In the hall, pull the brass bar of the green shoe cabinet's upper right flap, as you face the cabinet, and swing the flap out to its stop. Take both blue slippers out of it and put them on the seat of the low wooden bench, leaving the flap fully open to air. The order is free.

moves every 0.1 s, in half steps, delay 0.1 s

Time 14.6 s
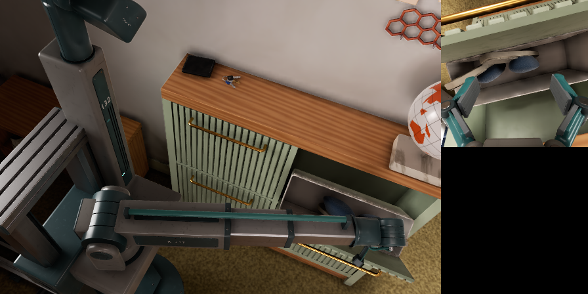C554 R622783365505594533414487550095e594730345

R521522532475486490500
R514514520483490493500
hold
hold
hold
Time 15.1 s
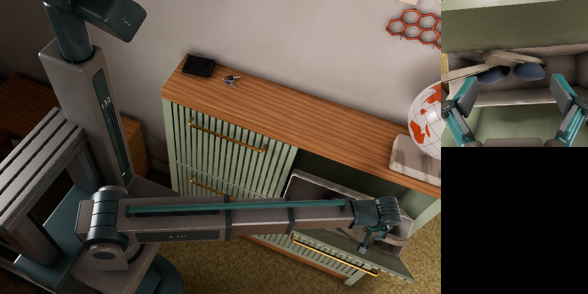C554 R626786370509598519410500543095e596731359

hold
hold
R500502500
R500504500
hold
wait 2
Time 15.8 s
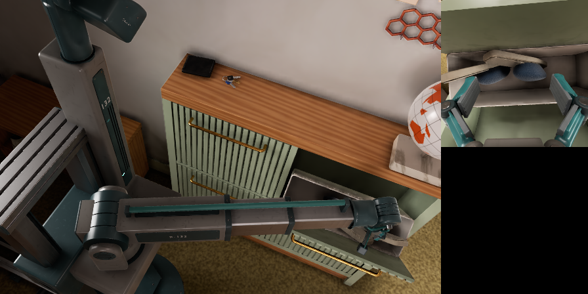C554 R626787370509598519410500543095e596732359

R503520514501492502500
R508544529503484501500
R514572549504472500500
R518590561504466500496
R518600567505462502500
R518604570505460502495
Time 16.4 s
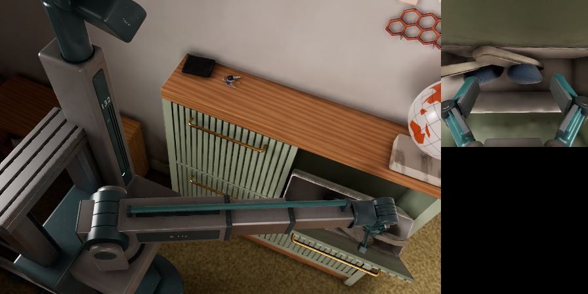C554 R627797377505597522405498531095e599741363

R518602570507460501500
R516600566506462499500
R514588558506466499500
R510574551504472500500
R508560541503476501500
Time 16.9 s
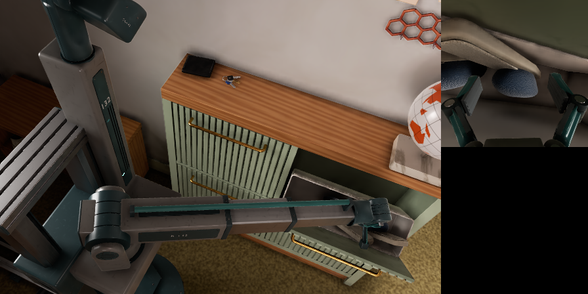C554 R631818392498596526400497502090e608760374

R501548533503482501500
R480524522499492503500
R456498511496504505500
R432476508492514506500
R425468507488518508500
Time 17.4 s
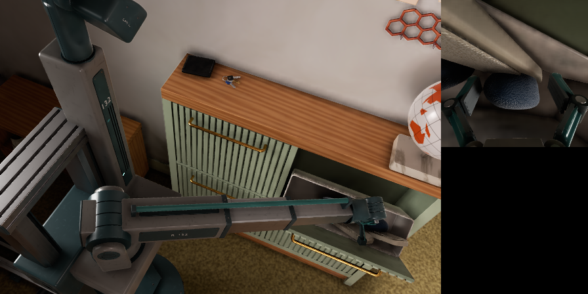C554 R629827398494596527400496492090e609768379

R413470506486520512500
R407478507485520514500
R415492510485520514500
R430502509486518516500
R462504499487512509509
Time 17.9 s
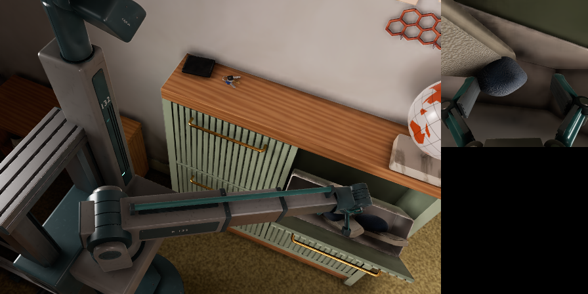C554 R616818401496598520400495506096e594759385

R491500487487506505510
R512492476488500495500
R521480476491496491500
R516482483494496492500
hold
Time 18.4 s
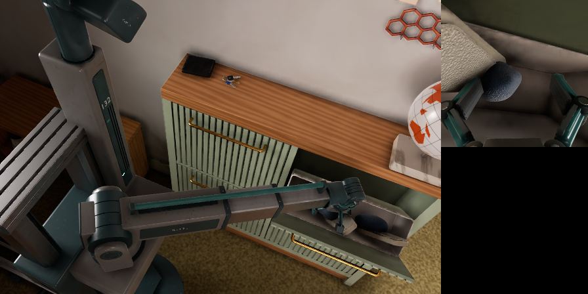C554 R613817399498599512401497510095e590757387

hold
hold
hold
hold
hold
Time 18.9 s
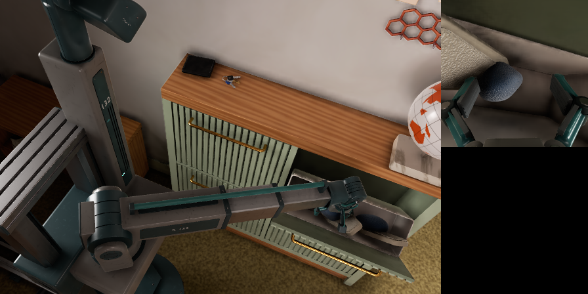C554 R614815398500599511400499509096e590756387

hold
hold
hold
hold
R515504494502500504500
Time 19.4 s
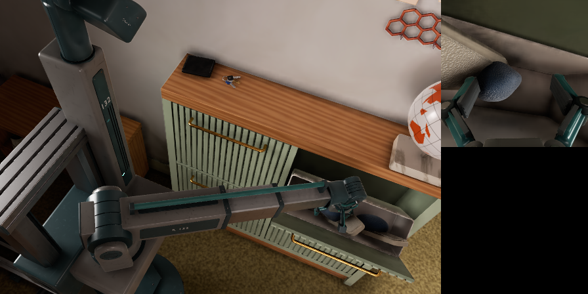C554 R614815398499599511400499509096e590756387

R529508487503502505500
R542510481504502507500
R546508481505500509500
R548502484505500509500
R549496486506500508500
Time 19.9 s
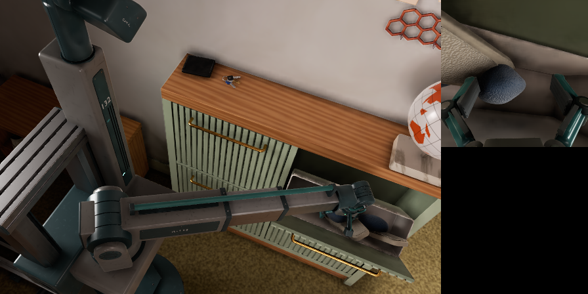C554 R620817395496599513401495509096e598757384

R554486486506502508500
R556480487507502510500
R555480485505500511500
R552482483505500509500
R534488487
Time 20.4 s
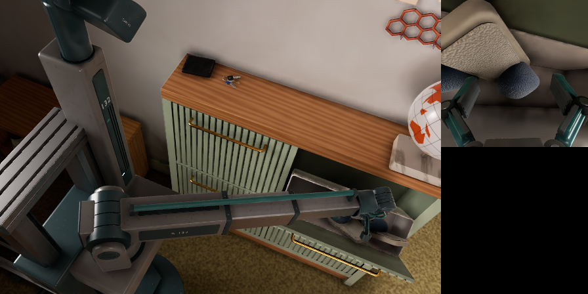C554 R631814392489598517401487510096e613756379

R517494494
hold
hold
R498504501500492496500
R499506503501484488500
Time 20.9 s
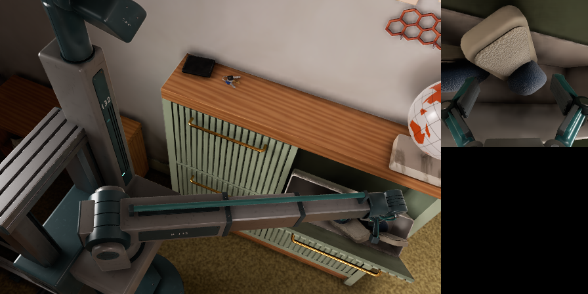C554 R636813391487597518402485509096e619755377

R496510505499474480500
R494510505499468476500
R492512506500466473500
R489512505500464473500
R487512505500464473500
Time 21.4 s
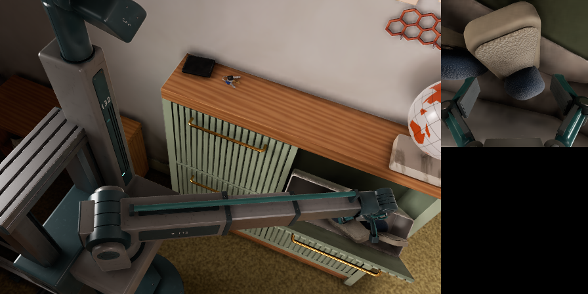C554 R635815392498599517401500489096e612756379

R485514506498466474500
R488522506499474480500
R493534508500482487500
R499544507501490493500
R502546508
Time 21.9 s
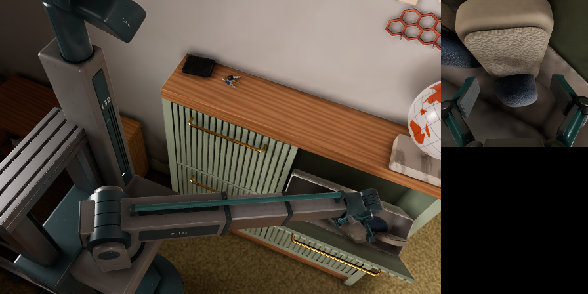C554 R632820393510598517406515469096e603759379

R503532505
hold
hold
R500504500500500500460
R500502500499500498460
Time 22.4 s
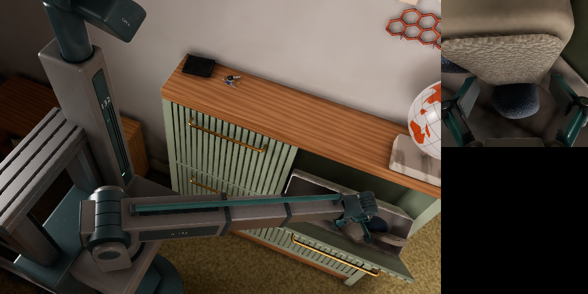C554 R632825394510598517406515468096e603765380

R500502500499500498460
R500500500500500500460
R500500500500500500460
R497504499500500500490
R497500499500500500490
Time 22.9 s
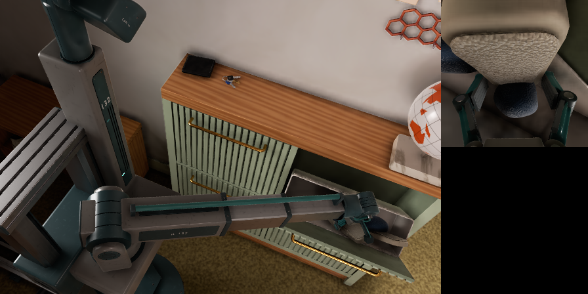C554 R633824394510598517407515468073e603764380

R495482494500500500490
R490458480500500500490
R484432463500500500490
R477412447500500500490
R471398434500500500490
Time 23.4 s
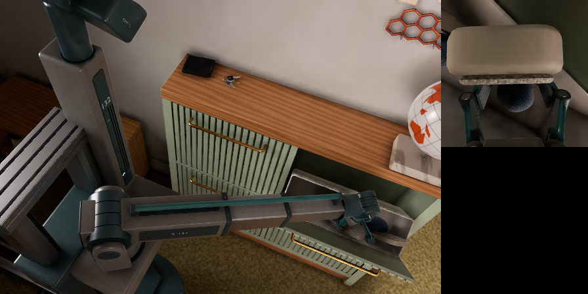C554 R631818390510598517407515468066e601760378

R467388427503500501490
R463380431507502501490
R458376440512502501490
R451372458523504502490
R447372471533504503490
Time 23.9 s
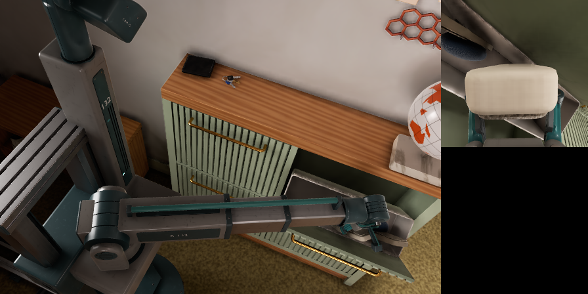C554 R623793376510597520406516469055e593740364

R444370479540506504490
R443370484542506503490
R441368485542506503490
R441368485542506503490
R443370484542506503490
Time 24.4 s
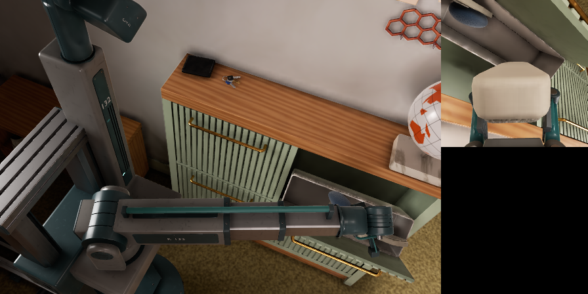C554 R611765372510588547405522479049e582720348

R443370484542506503490
R442370483542506503500
R442368483543506505500
R442368483543504505500
R444372484540504504500
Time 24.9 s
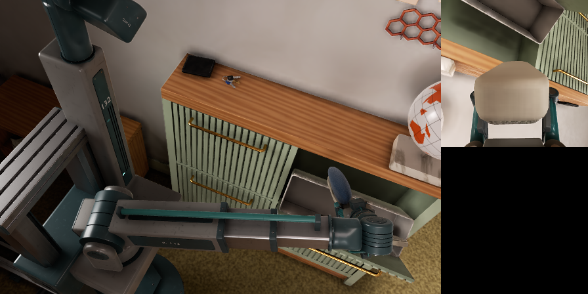C554 R598737368510570571403524490047e570705333

R450386485537504501500
R459406490530504502500
R474440493521502502500
R487470497
hold
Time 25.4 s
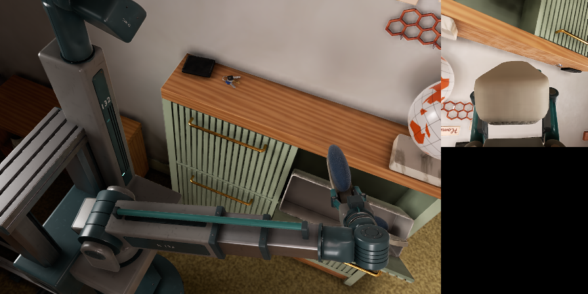C554 R589717366511553584403523498047e560695324

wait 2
B500500501
B500500505
B500500511
B500500518
B501500524
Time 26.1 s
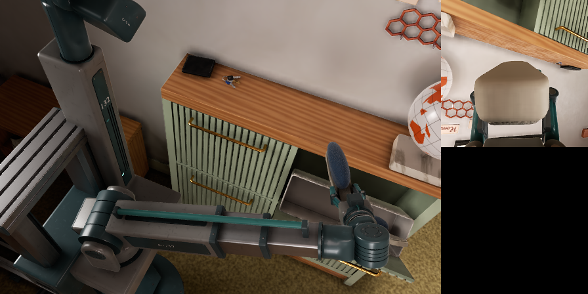C554 R589717368510552585403523497047e560694325

B501500530
R500500500502500499500 B501500536
B501500542
B501500547
B501500552
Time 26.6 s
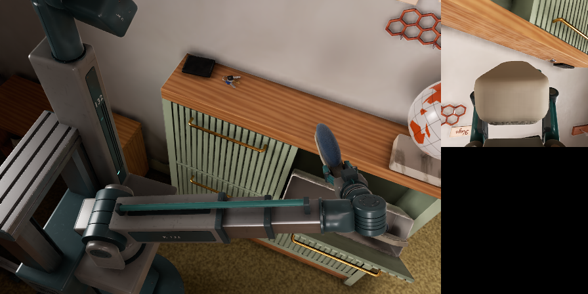C554 R587717388500552585404524485047e563695341

R499498498 B501500557
B502499562
B502499567
B502500571
B502500574
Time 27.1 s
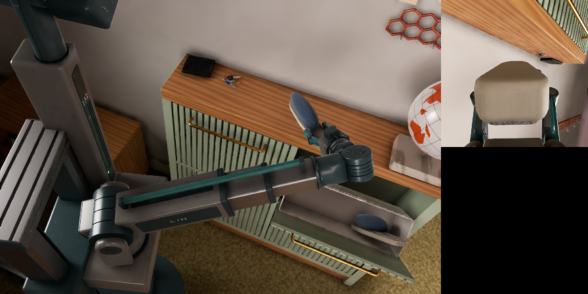C554 R577717421481552583409524465047e564695371

R500498500 B502499576
B502498579
B502499582
B503499585
B502498586
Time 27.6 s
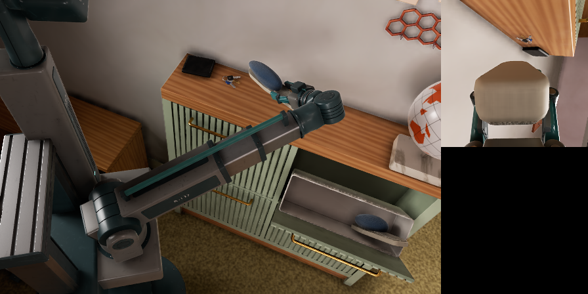C554 R554717462459552575423524441047e555695410

B502498587
B502498587
B502498588
B502498588
B502498587
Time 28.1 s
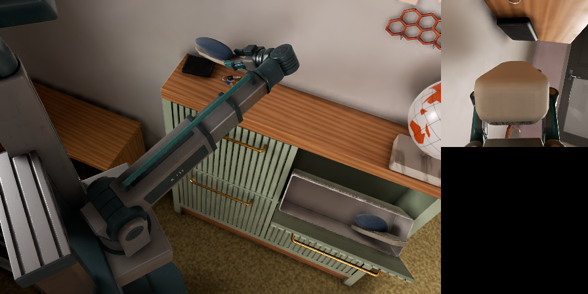C554 R515717497437552558446524419047e533695448

B501497585
B501497584
B502498582
B501498580
B500498577
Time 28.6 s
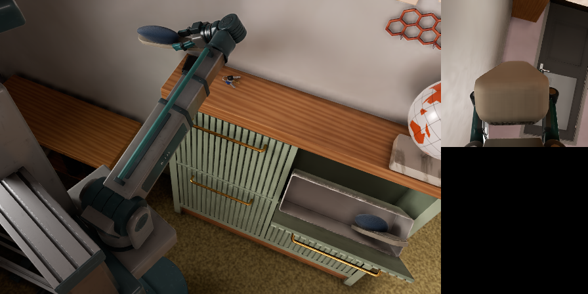C554 R468717517422552535473524407047e500694476

B500498574
B500498570
B501498565
B501498561
B500498557
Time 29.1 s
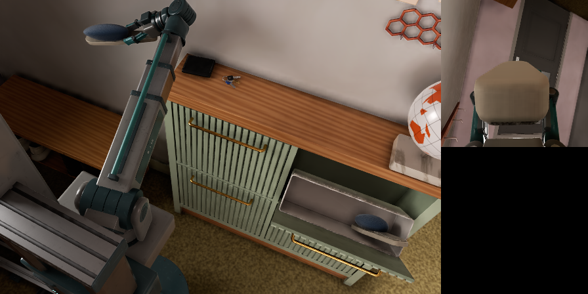C554 R424717521416552513499524403047e466695490

B499499552
B500499547
B500499542
B500499536
B500499530
